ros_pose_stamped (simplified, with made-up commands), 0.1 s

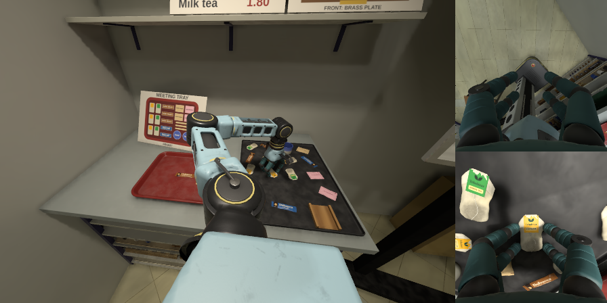R -77 -627 819, 0 0 -100, 81 59 0, 34, tips 19 -25 131, 19 26 131, -19 27 131, -19 -25 131. L 265 288 1070, 0 1 -100, 71 -70 0, 40, tips 19 28 131, 19 -28 131, -19 -28 131, -19 28 131. Base. Head -83 37. Camera 61 -87 1316, 10 -79 -60, -99 -12 0
right_pose: {position: {x: -0.0774, y: -0.6268, z: 0.8187}, orientation: {x: 0.451, y: 0.893, z: 0.000, w: 0.000}}
right_gripper: {position: 0.0344}
right_thumb: {thumb_x: 0.0185, thumb_y: -0.0249, thumb_z: 0.1309}
right_index: {index_x: 0.0186, index_y: 0.0256, index_z: 0.1309}
right_middle: {middle_x: -0.0186, middle_y: 0.0268, middle_z: 0.1311}
right_ring: {ring_x: -0.0186, ring_y: -0.0253, ring_z: 0.1310}
left_pose: {position: {x: 0.2648, y: 0.2882, z: 1.0701}, orientation: {x: -0.922, y: -0.388, z: -0.002, w: 0.002}}
left_gripper: {position: 0.0396}
left_thumb: {thumb_x: 0.0186, thumb_y: 0.0278, thumb_z: 0.1313}
left_index: {index_x: 0.0186, index_y: -0.0280, index_z: 0.1309}
left_middle: {middle_x: -0.0186, middle_y: -0.0280, middle_z: 0.1309}
left_ring: {ring_x: -0.0186, ring_y: 0.0280, ring_z: 0.1309}
base: {forward: 0.0000, left: 0.0000, turn_left: 0.000}
head: {pan: -1.450, tilt: 0.643}

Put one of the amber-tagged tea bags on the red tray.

right_pose: {position: {x: -0.0776, y: -0.6270, z: 0.8184}, orientation: {x: 0.451, y: 0.892, z: 0.000, w: 0.000}}
right_gripper: {position: 0.0306}
right_thumb: {thumb_x: 0.0185, thumb_y: -0.0225, thumb_z: 0.1309}
right_index: {index_x: 0.0186, index_y: 0.0228, index_z: 0.1309}
right_middle: {middle_x: -0.0186, middle_y: 0.0245, middle_z: 0.1312}
right_ring: {ring_x: -0.0186, ring_y: -0.0224, ring_z: 0.1310}
left_pose: {position: {x: 0.2647, y: 0.2881, z: 1.0702}, orientation: {x: -0.922, y: -0.388, z: -0.002, w: 0.002}}
left_gripper: {position: 0.0398}
left_thumb: {thumb_x: 0.0186, thumb_y: 0.0280, thumb_z: 0.1313}
left_index: {index_x: 0.0186, index_y: -0.0283, index_z: 0.1315}
left_middle: {middle_x: -0.0186, middle_y: -0.0282, middle_z: 0.1315}
left_ring: {ring_x: -0.0186, ring_y: 0.0282, ring_z: 0.1315}
base: {forward: 0.0000, left: -0.0001, turn_left: 0.000}
